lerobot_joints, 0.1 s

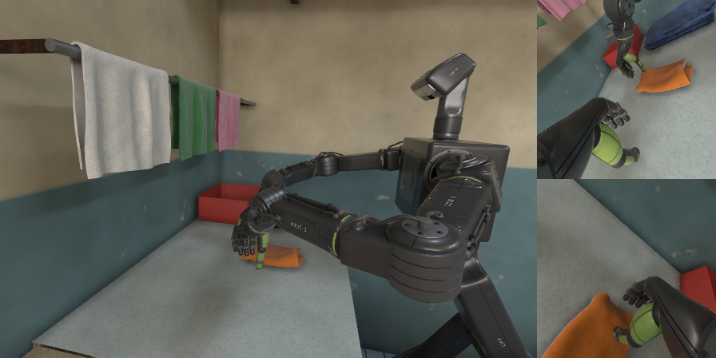R joints 79 15 -91 73 57 -69 62, 587 -26 75, -17 0 -99, 99 4 -17, 50, tips 15 14 124, 21 79 126, 4 79 125, -13 80 122, -28 82 109. L joints 67 62 -71 100 93 -50 -21, 507 228 132, 5 -7 -100, -61 79 -9, 49, tips 14 -15 125, 21 -79 125, 4 -79 125, -13 -80 121, -28 -82 109. Torso joints 464. Base. Camera 324 858 487, 23 -95 -21, -97 -24 4
{"right_j1.pos": 79.0, "right_j2.pos": 15.2, "right_j3.pos": -90.6, "right_j4.pos": 73.3, "right_j5.pos": 56.6, "right_j6.pos": -69.2, "right_j7.pos": 62.2, "right_grip.pos": 52, "right_thumb_x.pos": 15.0, "right_thumb_y.pos": 14.4, "right_thumb_z.pos": 124.3, "right_index_x.pos": 21.0, "right_index_y.pos": 79.2, "right_index_z.pos": 125.7, "right_middle_x.pos": 3.9, "right_middle_y.pos": 79.1, "right_middle_z.pos": 125.5, "right_ring_x.pos": -12.6, "right_ring_y.pos": 80.0, "right_ring_z.pos": 122.0, "right_little_x.pos": -28.0, "right_little_y.pos": 81.5, "right_little_z.pos": 109.1, "left_j1.pos": 66.9, "left_j2.pos": 61.9, "left_j3.pos": -71.3, "left_j4.pos": 100.2, "left_j5.pos": 93.4, "left_j6.pos": -50.1, "left_j7.pos": -21.2, "left_grip.pos": 52, "left_thumb_x.pos": 14.5, "left_thumb_y.pos": -14.7, "left_thumb_z.pos": 124.7, "left_index_x.pos": 21.2, "left_index_y.pos": -79.4, "left_index_z.pos": 125.5, "left_middle_x.pos": 4.2, "left_middle_y.pos": -78.9, "left_middle_z.pos": 125.2, "left_ring_x.pos": -12.6, "left_ring_y.pos": -80.1, "left_ring_z.pos": 121.4, "left_little_x.pos": -27.6, "left_little_y.pos": -81.5, "left_little_z.pos": 109.0, "t1.pos": 464.0, "forward.pos": 0.0, "left.pos": 0.0, "turn_left.pos": 0.0}

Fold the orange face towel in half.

{"right_j1.pos": 80.4, "right_j2.pos": 19.0, "right_j3.pos": -90.9, "right_j4.pos": 83.7, "right_j5.pos": 53.2, "right_j6.pos": -72.0, "right_j7.pos": 68.7, "right_grip.pos": 52, "right_thumb_x.pos": 15.2, "right_thumb_y.pos": 13.9, "right_thumb_z.pos": 124.3, "right_index_x.pos": 21.0, "right_index_y.pos": 79.4, "right_index_z.pos": 125.8, "right_middle_x.pos": 3.9, "right_middle_y.pos": 79.2, "right_middle_z.pos": 125.4, "right_ring_x.pos": -12.5, "right_ring_y.pos": 80.2, "right_ring_z.pos": 122.0, "right_little_x.pos": -28.0, "right_little_y.pos": 81.7, "right_little_z.pos": 109.1, "left_j1.pos": 66.9, "left_j2.pos": 61.9, "left_j3.pos": -71.3, "left_j4.pos": 100.2, "left_j5.pos": 93.4, "left_j6.pos": -50.1, "left_j7.pos": -21.1, "left_grip.pos": 51, "left_thumb_x.pos": 14.5, "left_thumb_y.pos": -14.7, "left_thumb_z.pos": 124.7, "left_index_x.pos": 21.1, "left_index_y.pos": -79.3, "left_index_z.pos": 125.5, "left_middle_x.pos": 4.2, "left_middle_y.pos": -79.6, "left_middle_z.pos": 125.2, "left_ring_x.pos": -12.5, "left_ring_y.pos": -80.3, "left_ring_z.pos": 121.3, "left_little_x.pos": -27.5, "left_little_y.pos": -81.0, "left_little_z.pos": 108.9, "t1.pos": 463.9, "forward.pos": 0.1, "left.pos": 0.0, "turn_left.pos": 0.0}
